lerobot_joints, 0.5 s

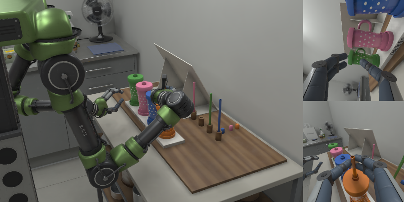R joints 2 6 121 90 -105 45, 503 -10 1140, 49 85 -21, 86 -50 -1, 4, tips 0 -12 145, 12 9 147, -12 11 146. L joints -36 -44 140 -50 -65 65, 386 235 1040, 93 34 13, 13 4 -99, 29, tips 0 24 146, 12 -23 147, -12 -23 147. Torso joints 635. Base. Camera -38 -1155 1698, 35 83 -43, 91 -40 -4
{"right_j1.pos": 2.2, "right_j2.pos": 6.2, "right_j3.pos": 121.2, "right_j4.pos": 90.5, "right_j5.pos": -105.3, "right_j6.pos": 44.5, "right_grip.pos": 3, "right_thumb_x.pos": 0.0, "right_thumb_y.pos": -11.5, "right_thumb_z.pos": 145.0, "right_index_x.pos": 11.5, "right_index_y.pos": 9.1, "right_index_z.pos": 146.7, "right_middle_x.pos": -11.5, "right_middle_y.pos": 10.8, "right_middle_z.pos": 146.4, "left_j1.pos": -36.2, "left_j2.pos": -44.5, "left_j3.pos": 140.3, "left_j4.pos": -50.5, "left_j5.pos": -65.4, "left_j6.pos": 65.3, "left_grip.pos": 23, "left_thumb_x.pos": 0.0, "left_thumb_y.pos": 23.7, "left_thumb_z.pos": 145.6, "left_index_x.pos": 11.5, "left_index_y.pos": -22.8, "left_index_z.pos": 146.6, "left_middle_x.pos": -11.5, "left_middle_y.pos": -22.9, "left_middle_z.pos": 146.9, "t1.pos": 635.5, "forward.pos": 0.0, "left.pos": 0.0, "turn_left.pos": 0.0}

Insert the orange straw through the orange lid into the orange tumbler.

{"right_j1.pos": 2.2, "right_j2.pos": 3.7, "right_j3.pos": 118.0, "right_j4.pos": 88.7, "right_j5.pos": -105.4, "right_j6.pos": 38.7, "right_grip.pos": 0, "right_thumb_x.pos": 0.0, "right_thumb_y.pos": -2.0, "right_thumb_z.pos": 141.1, "right_index_x.pos": 11.5, "right_index_y.pos": 0.5, "right_index_z.pos": 143.3, "right_middle_x.pos": -11.5, "right_middle_y.pos": 3.4, "right_middle_z.pos": 143.3, "left_j1.pos": -36.2, "left_j2.pos": -44.4, "left_j3.pos": 140.3, "left_j4.pos": -50.5, "left_j5.pos": -65.4, "left_j6.pos": 65.3, "left_grip.pos": 23, "left_thumb_x.pos": 0.0, "left_thumb_y.pos": 23.9, "left_thumb_z.pos": 145.6, "left_index_x.pos": 11.5, "left_index_y.pos": -23.0, "left_index_z.pos": 146.8, "left_middle_x.pos": -11.5, "left_middle_y.pos": -22.8, "left_middle_z.pos": 147.0, "t1.pos": 635.5, "forward.pos": 0.0, "left.pos": 0.0, "turn_left.pos": 0.0}
